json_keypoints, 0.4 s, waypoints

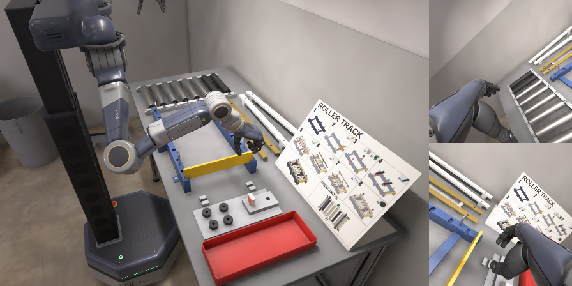R 458 -421 158, -1 1 -100, 100 -3 -1, 36, tips 15 21 125, 23 73 126, 6 72 125, -10 40 66, -21 39 60. L 332 389 439, 0 0 -100, -100 0 0, 96, tips 15 12 123, 21 -106 124, 4 -106 125, -13 -107 122, -28 -104 102. Base. Camera 81 -1111 794, 28 74 -61, 93 -36 -1
{"right": {"points": [459.1, -422.7, 277.7, 430.1, -420.4, 157.9, 486.6, -422.0, 157.6], "thumb": [15.0, 20.9, 124.7], "index": [23.1, 72.7, 125.9], "middle": [6.5, 72.1, 125.3], "ring": [-9.7, 40.1, 66.0], "little": [-21.2, 39.0, 59.6]}, "left": {"points": [332.1, 388.8, 559.1, 273.8, 388.6, 439.3, 389.8, 388.6, 438.9], "thumb": [15.0, 12.0, 123.1], "index": [21.1, -105.6, 124.2], "middle": [4.0, -106.2, 125.3], "ring": [-12.6, -106.9, 121.5], "little": [-28.2, -104.4, 102.2]}, "base": [0.0, 0.0, 0.000]}

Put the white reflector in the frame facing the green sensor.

{"right": {"points": [433.6, -515.0, 259.4, 404.8, -512.1, 139.6, 461.1, -513.9, 139.2], "thumb": [15.2, 20.6, 124.7], "index": [23.4, 73.0, 125.9], "ring": [-9.8, 40.2, 65.6], "little": [-21.8, 39.9, 58.8]}, "left": {"points": [332.5, 389.1, 559.0, 274.2, 389.0, 439.2, 390.2, 389.0, 438.9]}, "base": [-0.1, 0.0, 0.000]}
